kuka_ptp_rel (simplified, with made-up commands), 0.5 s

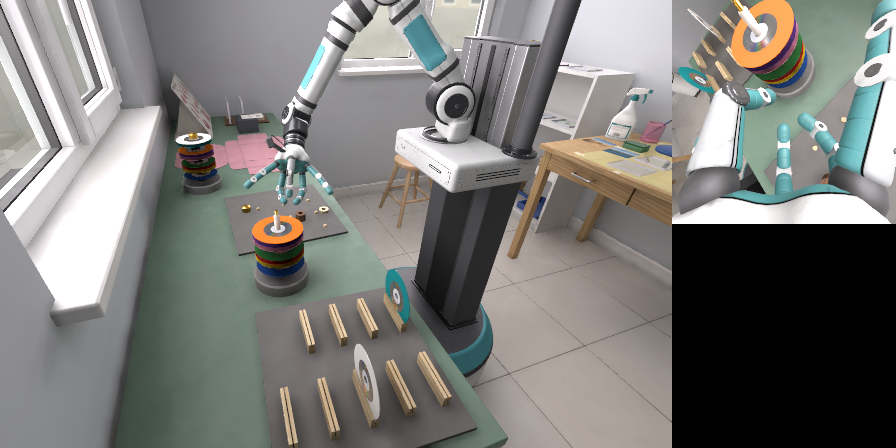R joints 17 31 120 71 54 32, 559 46 164, 28 71 -64, -15 -63 -76, 39, tips 0 -29 147, 109 -36 132, 16 21 146, -16 21 147, -107 -35 134. Torso joints 650. Base. Camera 720 864 606, -29 -79 -54, -94 33 2

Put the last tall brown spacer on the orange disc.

PTP_REL {A1 -1.80, A2 -2.13, A3 0.51, A4 -19.98, A5 -13.51, A6 13.14}
GRIP(54.4)
SET_thumb({thumb_x 0.0, thumb_y -2.4, thumb_z 0.0})
SET_index({index_x 1.7, index_y -0.3, index_z -1.2})
SET_middle({middle_x 1.4, middle_y 2.0, middle_z -0.1})
SET_ring({ring_x -1.7, ring_y 2.5, ring_z 0.0})
SET_little({little_x -2.9, little_y -0.7, little_z -2.1})
